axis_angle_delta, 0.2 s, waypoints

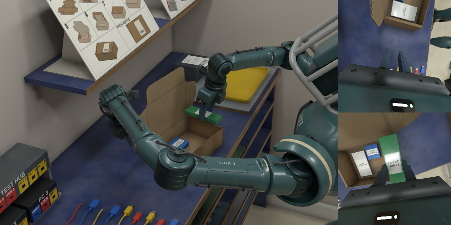R 509 -26 937, 27 1 -96, 4 -100 0, 41. L 533 298 981, 0 -34 -94, -100 -2 0, 21. Base. Camera -375 1181 1851, 56 -64 -52, -77 -64 -4

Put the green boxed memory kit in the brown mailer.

right position: 0.0 2.3 0.0; rotation: 0.47 -0.20 -0.86 0.5; gripper: 3.8
left position: 0.0 0.0 0.0
base: 0.0 0.0 0.0
